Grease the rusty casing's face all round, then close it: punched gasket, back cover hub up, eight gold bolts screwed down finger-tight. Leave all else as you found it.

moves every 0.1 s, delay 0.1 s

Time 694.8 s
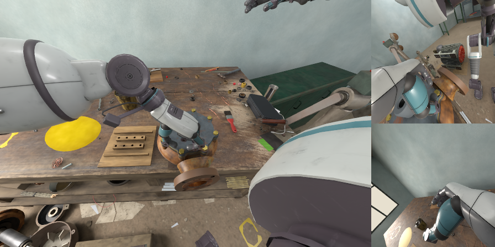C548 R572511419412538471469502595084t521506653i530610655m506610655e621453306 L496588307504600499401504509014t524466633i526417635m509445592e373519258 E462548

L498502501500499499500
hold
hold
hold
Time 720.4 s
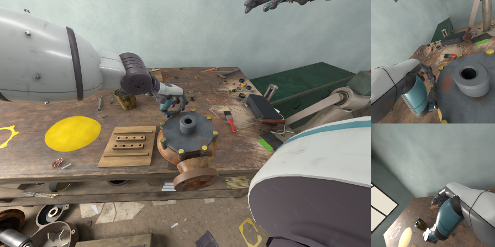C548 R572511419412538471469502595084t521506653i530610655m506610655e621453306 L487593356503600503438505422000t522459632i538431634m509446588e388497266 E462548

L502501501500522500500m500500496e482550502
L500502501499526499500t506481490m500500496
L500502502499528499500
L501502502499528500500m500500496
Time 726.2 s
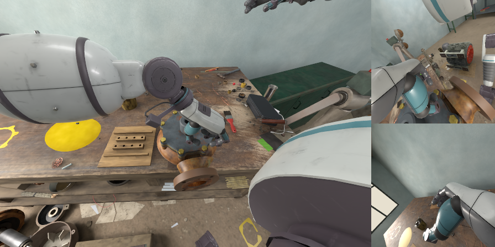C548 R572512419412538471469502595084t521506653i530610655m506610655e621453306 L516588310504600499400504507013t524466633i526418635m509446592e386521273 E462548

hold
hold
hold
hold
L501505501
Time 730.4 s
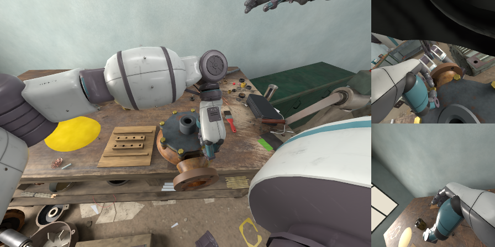C548 R572511419412538471469502595084t521506653i530610655m506610655e621453306 L518593309501600495492506599002t526458633i528427636m509445579e419538297 E462548

L498500500500531502500
L498501501500519501500
L497501501
hold
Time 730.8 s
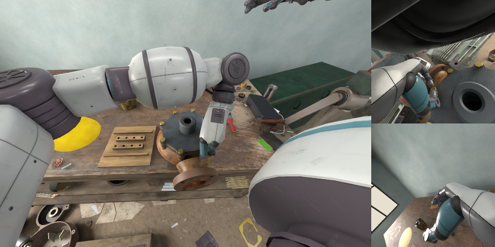C548 R572511419412538471469502595084t521506653i530610655m506610655e621453306 L518593309499600494520506598003t528459634i527426637m509445579e426538300 E462548

hold
hold
L499500500500500500500
hold
hold
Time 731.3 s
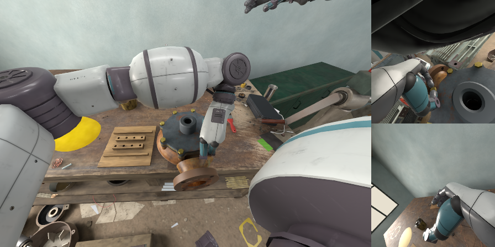C548 R572511419412538471469502595084t521506653i530610655m506610655e621453306 L518593309499600494520506598003t527459634i528426637m509445579e427538300 E462548

hold
L500500500
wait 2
Lt499481490i504521486
Lt499487493i502516491
Lt500496498i501505498
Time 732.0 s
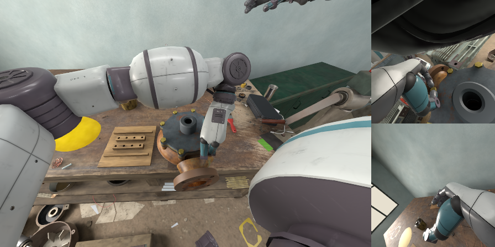C548 R572511419412538471469502595084t521506653i530610655m506610655e621453306 L518593309499600494520506598003t527459634i526427636m509445579e427538300 E462548

Lt501500500i501500500
Lt501501500i501499500
Lt500501500i501498500
Lt499502500i500498500
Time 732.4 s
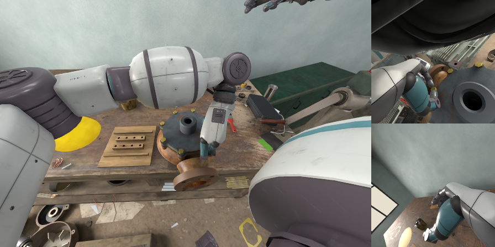C548 R572511419412538471469502595084t521506653i530610655m506610655e621453306 L518593309499600494520506598005t528460634i528425637m509444579e427538300 E462548

Lt500504500i500496500
Lt499507499i499492499m500501505
Lt498506500i498492499m500500507
Lt497503500i498496499m500499508
L499499500t498500500m500500508
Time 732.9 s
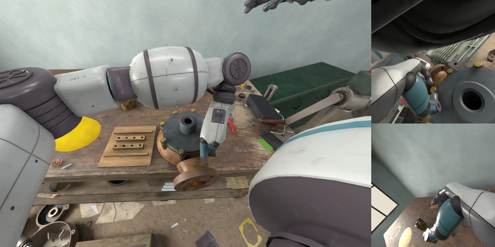C548 R572511419412538471469502595084t521506653i530610655m506610655e621453306 L518593309499600494520506598016t526467634i526417636m509445585e427538300 E462548

L498497501m500501506e500491500
L498493502i500501500m500501505e500482500
L499489501e501478500
L499487500500498500500e497480498
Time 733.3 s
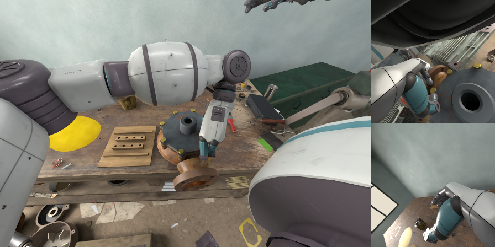C548 R572511419412538471469502595084t521506653i530610655m506610655e621453306 L517590309499600494520506598014t525466633i526417635m509446592e427532300 E462548

L496489501501489500500e490484495
L490493503500478500500e477493490
L482496505500467500500e460499482
L475497507500461499500e450510476
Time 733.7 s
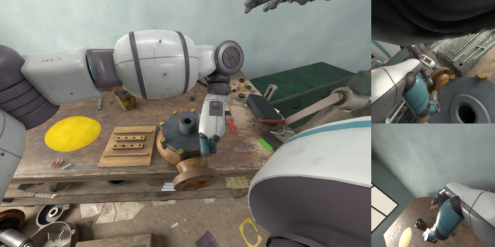C548 R572512419412538471469502595084t521506653i530610655m506610655e621453306 L514587310499600495494505600014t525466633i526418635m509446592e418528296 E462548

L469498509501458499500
L464499509500458499500t501501500
L458501512500457499500e437502455
L456505514499456497500t503509503e438502450
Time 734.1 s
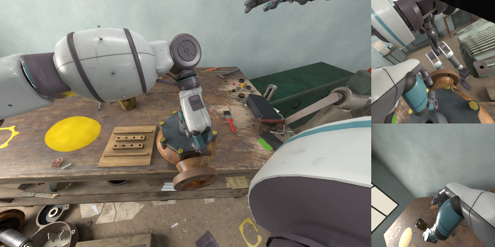C548 R572511419412538471469501595084t521506653i530610655m506610655e620453307 L501585314501600497441503580010t524462632i526418636m509446593e395530283 E462548

L458503513499457497500t500504501e445498449
L462501510500458498500e450497448
L468500507500458499500e456491448
L474502504500459499500e463488451
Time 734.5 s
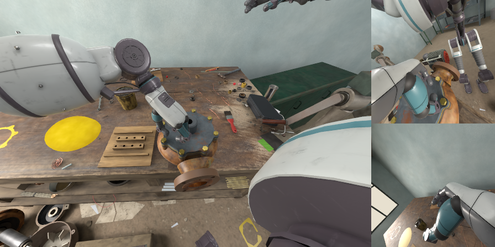C548 R572511419412538471469502595084t521506653i530610655m506610655e621453306 L486586318504600497406504533014t524466633i526418636m509446593e376527262 E462548

L480503504501464499500e472485458
L486505503501472499500e480489468
L493504502501484499500e489495482
Le495498492
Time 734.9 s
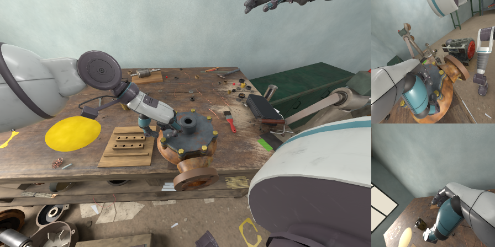C548 R572511419412538471469502595084t521506653i530610655m506610655e621453306 L480587319505600499400505494014t524466633i526418636m509446593e368522250 E462548

hold
L500500500
hold
L499500500500499500500
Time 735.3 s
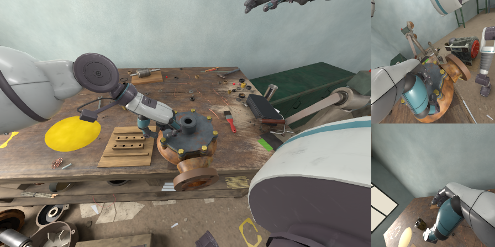C548 R572511419412538471469502595084t521506653i530610655m506610655e621453306 L480588319505600500400505494014t524466633i526418636m509446593e367522249 E462548

hold
L500500500
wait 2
L500506500500498500500
L501511501500497500500
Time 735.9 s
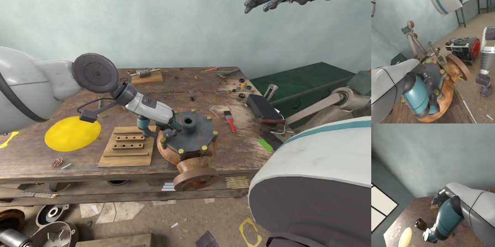C548 R572511419412538471469502595084t521506653i530610655m506610655e621453306 L480588319505600500400505493014t524466633i526418636m509446593e367522249 E462548

L500514500500496500500
L500512500500495500500
L500507500
hold
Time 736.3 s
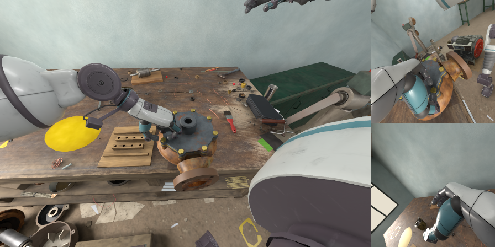C548 R572511419412538471469502595084t521506653i530610655m506610655e621453306 L480593319505600500401505486014t524466633i526418636m509446593e367524248 E462548

hold
hold
Lt500497500i500504500
Lt500495500i501505500
Li501505500
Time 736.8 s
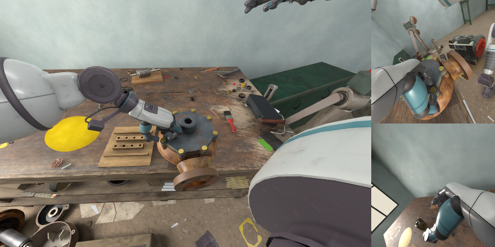C548 R572511419412538471469502595084t521506653i530610655m506610655e621453306 L480593319505600500401505486012t524465633i526420636m509446593e367524248 E462548

Li501505500
Li500505500
Lt500499500i500505500
Lt500498500i500505500
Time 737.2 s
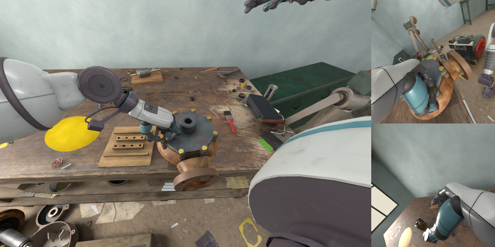C548 R572511419412538471469502595084t521506653i530610655m506610655e621453306 L480593319505600500401505486005t524461633i527426636m509446593e367524248 E462548

Lt500496500i500500499
Lt500499500i500499499
Lt501494497i502508496m500500499
Lt502487494i503515493m500501496
Lt502482490i504520489
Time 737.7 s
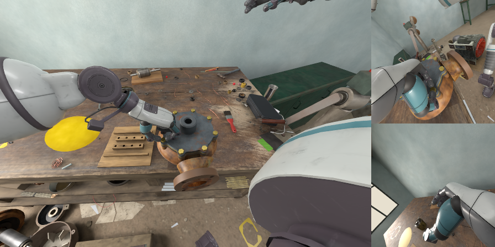C548 R572511419412538471469502595084t521506653i530610655m506610655e621453306 L480593319505600500401505486002t524459633i527427635m509446592e367524248 E462548

L500501500500506500500m500500496
L500501500500516500500t502481490i503520488m500500496e506513512
L500501500500528500500m500500496
L501501500499537500500i504520488m500500496e518520530
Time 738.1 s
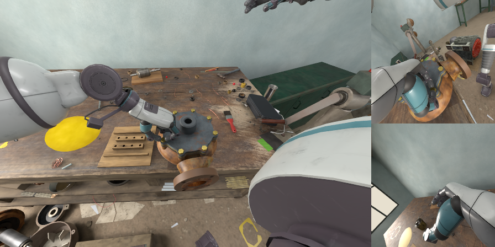C548 R572511419412538471469502595084t521506653i530610655m506610655e621453306 L480593319505600500400505500001t524459633i529427636m509446586e369528253 E462548

L501501499499539500500m500500496
L500501499499535501500
L500501500499524501500m500500496e517505522
L500501500500512501500
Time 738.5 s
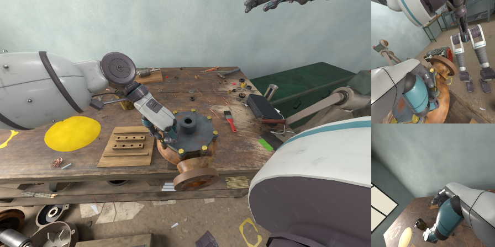C548 R572511419412538471469502595084t521506653i530610655m506610655e621453306 L480593319505600497412505548002t526459633i527427636m509446582e376533264 E462548

L499501500
L499501500500501500500m500498499
hold
L499501500500502500500
